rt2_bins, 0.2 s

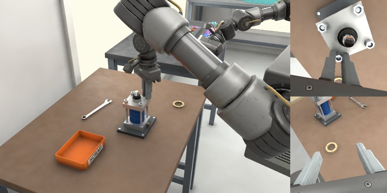R 513 -226 155, 22 84 -50, 97 -26 0, 66. L 530 95 133, 0 0 -100, 92 -38 0, 12. Base. Camera -3 776 658, 53 -67 -53, -78 -62 0

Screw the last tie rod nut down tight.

0 128 128 128 128 128 128 102 128 128 128 128 128 43 255 128 128 128
